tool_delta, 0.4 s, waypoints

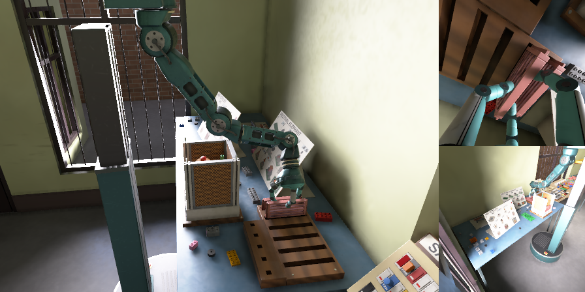R 258 712 932, 0 100 0, -13 0 99, 51, tips 0 -5 151, 41 24 153, -41 24 152. Base. Camera 1565, 0 44 90, 100 1 0

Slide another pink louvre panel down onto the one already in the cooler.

R483491349501500464499t500515491i497499500m503499500 B500500500
